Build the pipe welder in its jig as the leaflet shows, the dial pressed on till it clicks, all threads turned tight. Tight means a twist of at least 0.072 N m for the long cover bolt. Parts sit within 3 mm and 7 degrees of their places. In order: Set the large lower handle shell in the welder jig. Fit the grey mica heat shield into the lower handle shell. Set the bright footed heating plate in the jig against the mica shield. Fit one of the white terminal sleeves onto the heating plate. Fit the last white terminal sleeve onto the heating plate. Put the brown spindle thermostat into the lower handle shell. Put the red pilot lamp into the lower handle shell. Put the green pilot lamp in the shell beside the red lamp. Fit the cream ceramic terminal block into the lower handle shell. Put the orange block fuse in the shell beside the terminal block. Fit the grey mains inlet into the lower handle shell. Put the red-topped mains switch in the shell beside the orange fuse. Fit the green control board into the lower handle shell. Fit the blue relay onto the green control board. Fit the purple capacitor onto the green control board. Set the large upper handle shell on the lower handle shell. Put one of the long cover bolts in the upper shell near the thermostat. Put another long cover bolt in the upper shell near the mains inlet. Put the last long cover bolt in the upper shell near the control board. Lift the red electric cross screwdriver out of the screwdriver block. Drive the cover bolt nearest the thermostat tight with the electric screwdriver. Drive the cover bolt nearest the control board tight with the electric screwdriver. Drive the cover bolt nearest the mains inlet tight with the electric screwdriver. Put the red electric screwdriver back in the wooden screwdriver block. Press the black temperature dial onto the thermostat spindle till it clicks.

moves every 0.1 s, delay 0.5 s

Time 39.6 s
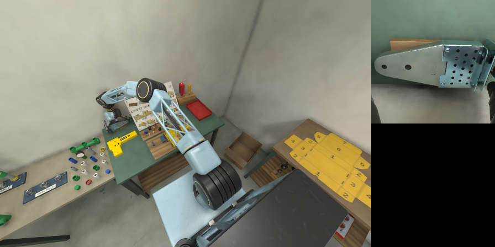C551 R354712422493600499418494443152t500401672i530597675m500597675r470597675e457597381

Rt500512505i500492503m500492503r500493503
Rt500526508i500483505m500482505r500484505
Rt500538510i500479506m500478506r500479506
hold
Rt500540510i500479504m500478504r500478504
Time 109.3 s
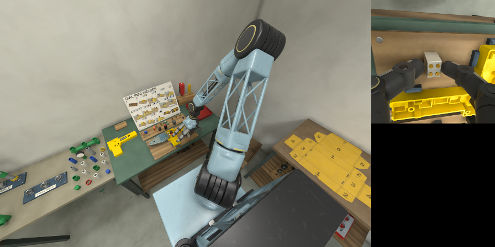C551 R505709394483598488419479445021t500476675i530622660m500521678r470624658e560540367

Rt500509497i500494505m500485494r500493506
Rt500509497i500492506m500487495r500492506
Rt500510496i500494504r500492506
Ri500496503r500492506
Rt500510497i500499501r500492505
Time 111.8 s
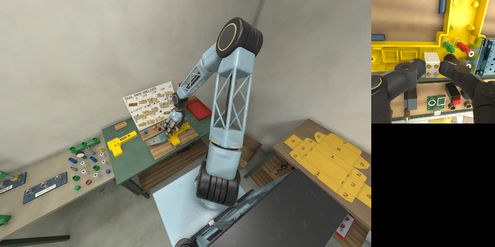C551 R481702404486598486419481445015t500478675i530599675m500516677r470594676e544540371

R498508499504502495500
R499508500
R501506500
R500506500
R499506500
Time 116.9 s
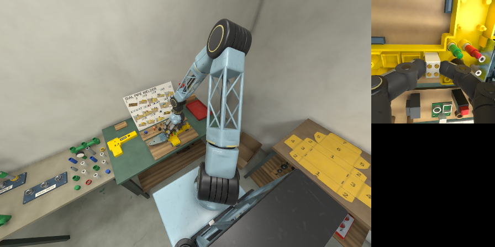C551 R481707404490599490417486447015t500479675i530596676m500517678r470595676e537541373

hold
hold
R500500500500500499500
R500499500
hold
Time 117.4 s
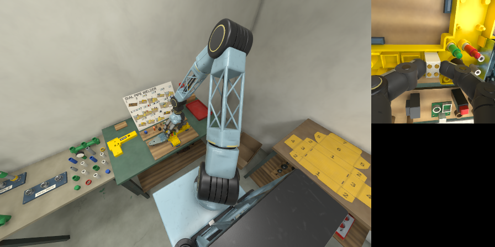C551 R481706404490599490416486447015t500479675i530596676m500517678r470595676e537540372

hold
R500502500
R500505500
R500506500499500500500
R500505500
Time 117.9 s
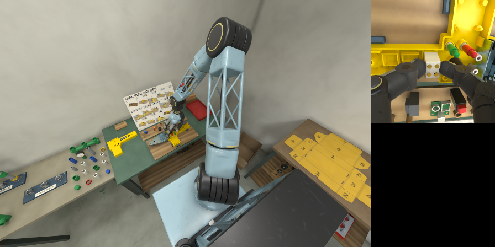C551 R481705404492599490416488446015t500479675i530596676m500517678r470595676e535539372

R500506500
R499508499
R499508499
hold
hold
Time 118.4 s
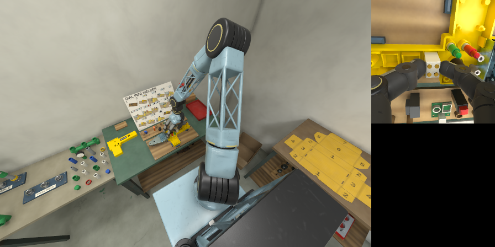C551 R481706404492599490416488447015t500479675i530596676m500517678r470595676e535540372

hold
R498501499
R498497499
R498494499
R499493499
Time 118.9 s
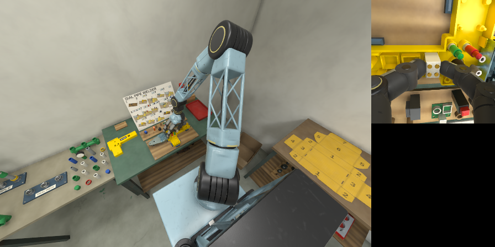C551 R481707405489599489417485447015t500479675i530596676m500517678r470596675e538542374

R500495499
hold
hold
hold
hold
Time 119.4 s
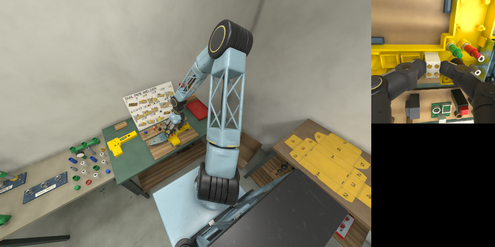C551 R481706404490599489417486447015t500479675i530596676m500517678r470594676e537541373

R502502501498500502500
R503503502497501505500
R503504502497501505500
R501504501
R499505499
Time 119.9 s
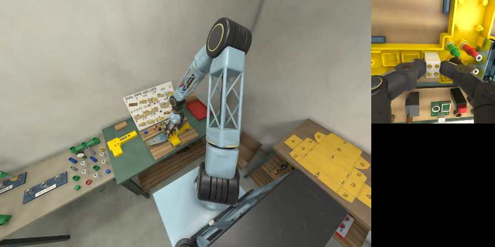C551 R481705404492599489416488447015t500479675i530596676m500517678r470594676e536540372

R500505500
hold
hold
R500500500
hold
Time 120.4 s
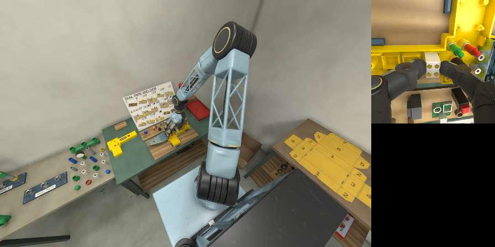C551 R481706405487598486417481448015t500479675i530596676m500517678r470594676e542543374

hold
Rt500504499m500493498
Rt500501500m500499500
Rt500499500m500501500
hold
Rt500499499m500500499
Rt500499499m500501499
Rt500498500m500502500
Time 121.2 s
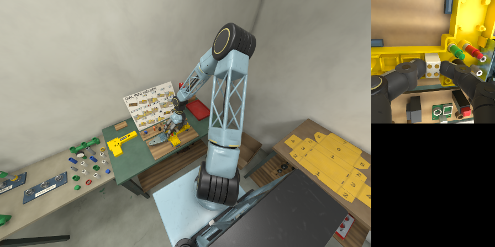C551 R481708404487598486417481448015t500479675i530596676m500517678r470595676e542544375

Rt500498500
Rt500499500m500501500
Rt500501500
hold
hold
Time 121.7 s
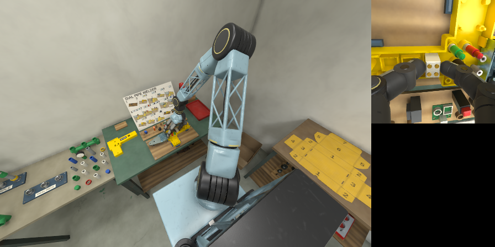C551 R481708404487598486417481448019t500477675i530596676m500519678r470595676e542544375

R500489500
R499476500
R498466499i500502499r500502499
R493466500500500499500t500498500i500515492m500503500r500514492
R482477502501502498500i500520489r500520489
R469489504502504498500t500497501i500519488r500518489e478495498
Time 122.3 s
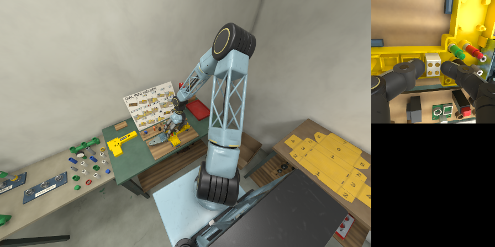C551 R481708404487598486417481448021t500477675i530596676m500521678r470595676e542544375

R456499506503505497500i500514490r500513491e473505508
R448502508504506496500i500505495r500511492e472513515
R445504508505506495500i500509492e466514516
R446504507505506495500i500505496r500505496
R447503507504507496500i500503497r500502498
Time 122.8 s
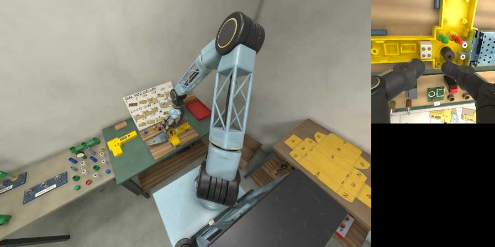C551 R478694405488598487416483448023t500476675i530608669m500523678r470606670e541535367

R447504507504507496500i500505496
R456507506504505496500r500503497
R467511504503503497500
R482516503502502499500
R493519502
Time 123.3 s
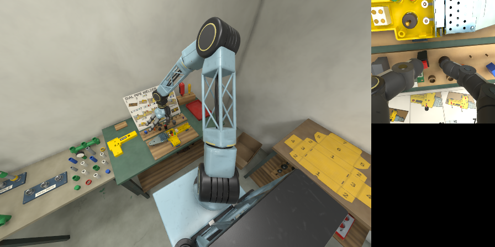C551 R453695409495600495410493457026t500474676i530620661m500524678r470624658e524540373

R498515500
hold
hold
R501499500500500500500
hold
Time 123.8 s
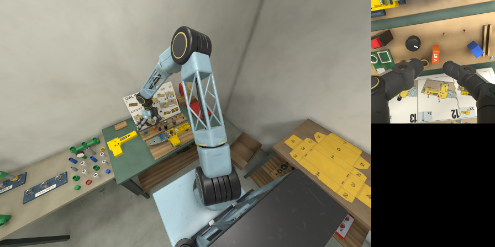C551 R434699412501600500407500464026t500474676i530624657m500524678r470622659e504546375

R500500500t500501500r500503497
R500505499
R500510499500501500500t500504499i500499501m500495499r500502498
R500513500t500502500i500500499m500498500r500503497
R500513500i500499500m500498500r500503497
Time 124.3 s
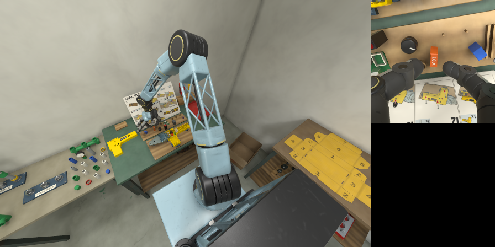C551 R433703412500600500406500465026t500474676i530624657m500524678r470622659e502548376

R500509500t500505498i500497503m500493498r500501499
Rt500500501i500502499m500501500r500504497
Rt500499500m500501501r500505496
Rt500499501m500502502r500504496
Rt500503500m500497501
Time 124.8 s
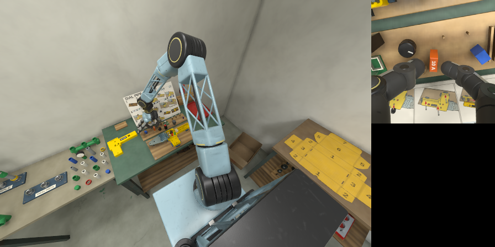C551 R433707412500600500406500465021t500476676i530623658m500521677r470621660e500550377

Rt500505500m500495500
Rt500505500m500494500
Rt500505500m500495500
Rt500505500m500495500
Rt500501500m500498499
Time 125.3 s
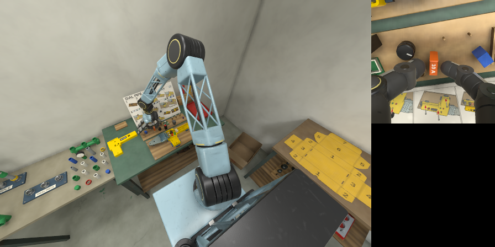C551 R433709412500600500406500465020t500477676i530625657m500521678r470623659e499551378

Rt500503498i500498502m500492496r500503498
Rt500507497i500494505m500487494r500499501
Rt500509496i500491508m500485494r500494505
Ri500492507r500492506
Ri500492506r500491507
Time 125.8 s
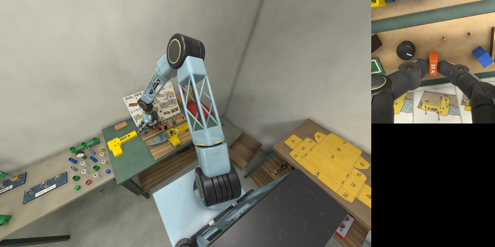C551 R433709412500600500406500465009t500483676i530625657m500515679r470620661e499551378

Ri500492506r500493505
Ri500494504r500493505
Rr500496503
Rr500497502
R501492500
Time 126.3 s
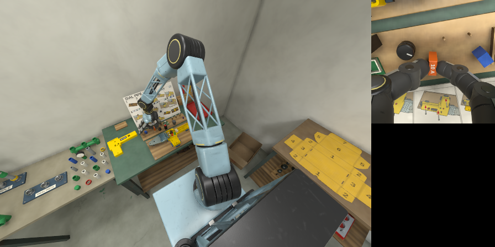C551 R433709412500600500406500465007t500483675i530617664m500513678r470615665e499551378

R501481500
R500468500
R500461499e515480487
R505463499500504500500e516480486
R513472499500509500500
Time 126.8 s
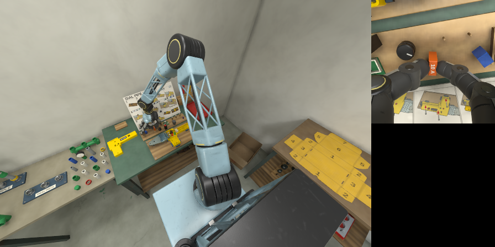C551 R433709412500600500406500465007t500483675i530604673m500513678r470607671e499551378

R524484499499517500500
R536493499499525500500
R547499499499532500500
R552501498500536500500
R553501497500538500500
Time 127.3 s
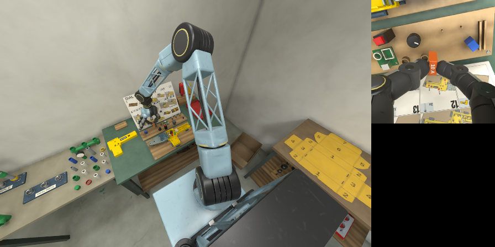C551 R435692412500600500405500469007t500483675i530604673m500513678r470607671e505542372

R554501497499538500500
R554500497499538500500
R554501498500537500500
R548502497500533499500
R540506497499528499500
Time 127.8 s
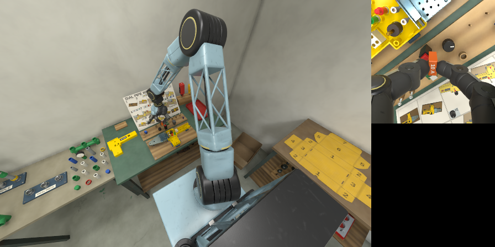C551 R456690411500600500402500520007t500483675i530604673m500513678r470607671e512533364

R526513499499519499500
R515521499500510500500
R505525499
R502523500
R500515500500500499500
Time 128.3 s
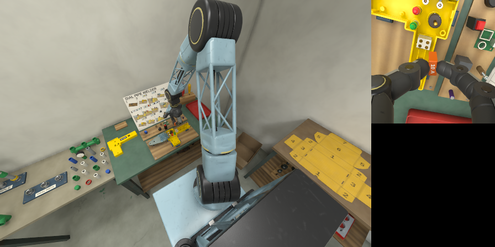C551 R482691409499600500434500575007t500483675i530604673m500513678r470607671e518526356

hold
hold
hold
R500505500501500501500
R499510499501501502500
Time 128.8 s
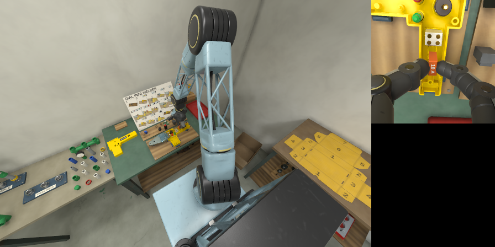C551 R488701409499600499445500583007t500483675i530604673m500513678r470607671e518530361

R500511499
R500507500
R500506500
R500506500
hold
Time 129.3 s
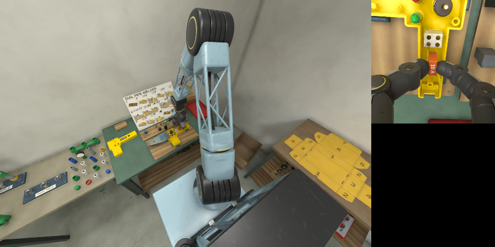C551 R488703409499600500445499584007t500483675i530604673m500513678r470607671e517531362

R500501500
hold
R500500500
Rt500507497i500503498m500490496r500499500
Rt500502499i500501499m500496499r500499500
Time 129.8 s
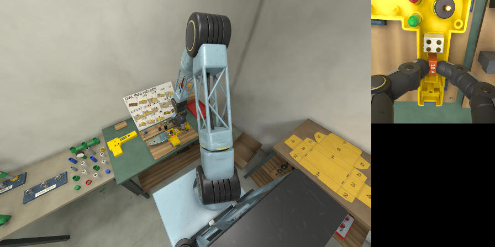C551 R488707408498600500446499584007t500483675i530604673m500513678r470607671e516533365

Rt500499500i500501500m500501500r500501500
hold
Rt500499500
Rt500499500i500501499m500500499
Rt500497500i500502499m500502499r500502499
Ri500503498m500503500
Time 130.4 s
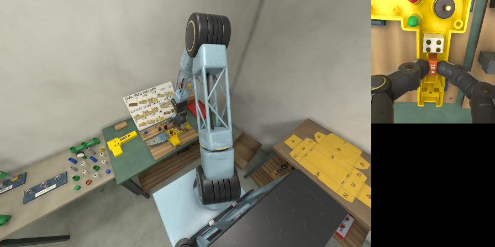C551 R488707409498600500446499584007t500483675i530603673m500514678r470605671e516534366

Rt500496500i500502499
Rm500501500
hold
Rt500497501
Rt500497501
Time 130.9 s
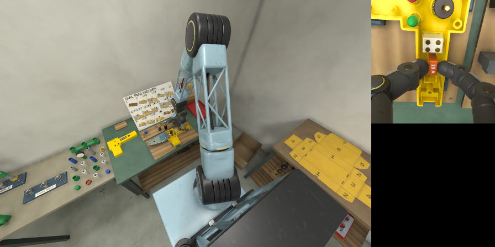C551 R488707409498600500446499584011t500482675i530604672m500516678r470608670e516534365

R500498500i500519485r500516487
R500490500t500501500i500517487m500494498r500515488
R500480500500499501500t500503499i500507494m500492497r500507495
R499474501500496501500t500500499i500504496m500497499r500505496
R498476504501491500500t500492501i500504497m500510502r500505496e516489488
R495486509501481501500t500486502i500506495m500518503r500505496e517497497
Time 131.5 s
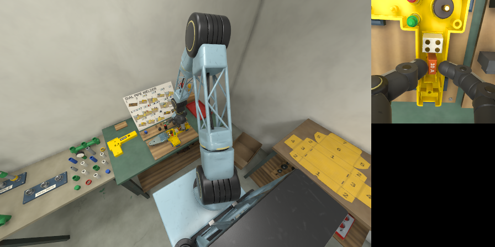C551 R487707409498600500446499584014t500480675i530606671m500518677r470608670e516534365

R493495514502472501500m500517502r500505496e518505507
R491501516502466502500i500502498e520510514
R490502517502463502500t500496500e524513517
R489502518501461503500m500501500r500502498e527517518
R489502518501461503500e529520519
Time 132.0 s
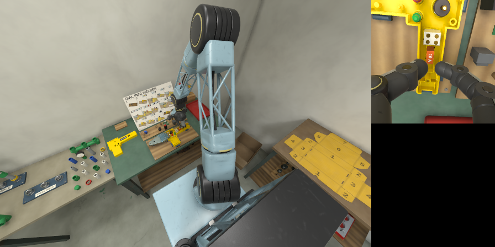C551 R487698409497600501441498580012t500479674i530621660m500514676r470620661e520529360

R489503518501461503500
R490503517501462504500
R490502517500462504500
R490502516500464503500
R492503513500471502500
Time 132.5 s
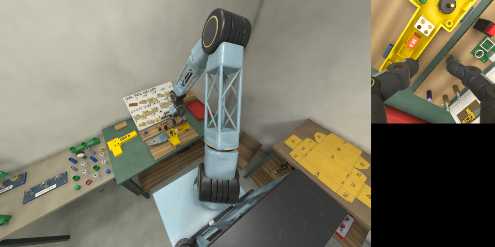C551 R482697417493600501406493532040t500467676i530625657m500531678r470623659e531534366

R494505509500479502500
R496508505500488501500
R499512503500494501500
R499510500
hold
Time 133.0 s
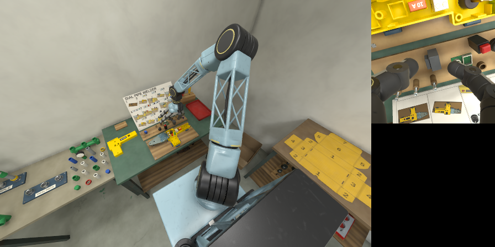C551 R477698426489599495407488465041t500467676i530625657m500531678r470623659e546546377

hold
hold
R499506501t500502500m500498500r500502498
R498513501500500499500i500500501m500497499
R498516500t500505499i500496503m500492498r500500499
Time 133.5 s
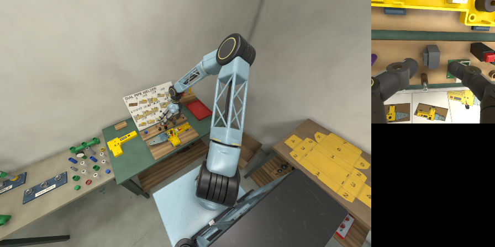C551 R475702429488599492417486446041t500467676i530625657m500531678r470623659e549554382

R499514500t500501500i500499500m500499500r500503498
R500508500t500504499i500499501m500495499r500502498
Rt500500501i500503497m500502501r500505496
Rr500502498
Rt500500501i500503497m500500501r500501499
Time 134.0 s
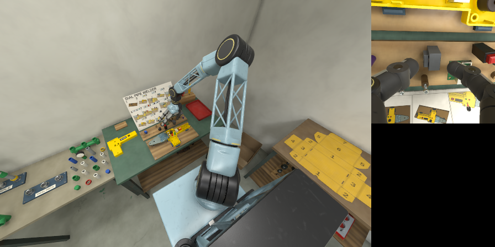C551 R474705429488599492417486446038t500468676i530625656m500530678r470622659e548555383

R501500500t500504500m500496500
Rt500506500
Rt500506500m500495500
Rt500506500m500496500
Rt500506499m500499500
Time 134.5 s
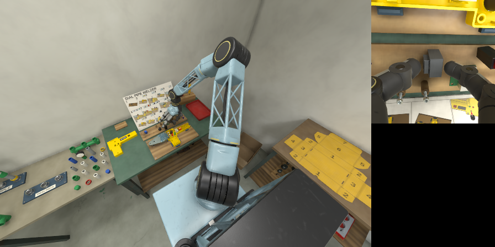C551 R474709429489599492417486446033t500470676i530622659m500527678r470625657e546557385

Rt500503498i500499501m500495498r500502498
Rt500506497i500494505m500489496r500498501
Rt500508497i500493506m500483494r500494505
Rt500509497i500492506m500485495r500492506
Ri500492506r500494505
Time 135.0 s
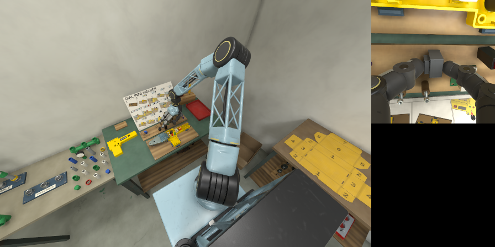C551 R475709429489599492417486446024t500476676i530624657m500523678r470622659e546557385

Ri500492506r500496503
Ri500492505r500498501
R500498500i500492505
R500490500i500492505
R501480500i500492505r500496502
